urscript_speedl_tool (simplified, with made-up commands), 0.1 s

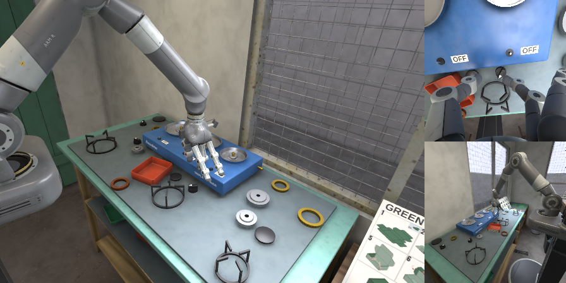R -40 532 802, 1 100 0, 60 -1 -80, 43, tips 0 -41 176, 30 123 159, 0 26 178, -30 125 157. Base. Camera 1515, 2 48 88, 100 -5 0

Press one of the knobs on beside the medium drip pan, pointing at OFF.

speedl(in_tool([-0.060, 0.064, 0.131, 0.01, 0.01, 0.38]), a=5)
rq_move(203)
set_thumb([0.000, 0.032, 0.000])
set_index([0.000, 0.000, 0.000])
set_middle([0.000, 0.000, 0.000])
set_ring([0.000, 0.000, 0.000])
set_base([0.000, 0.000, 0.00])
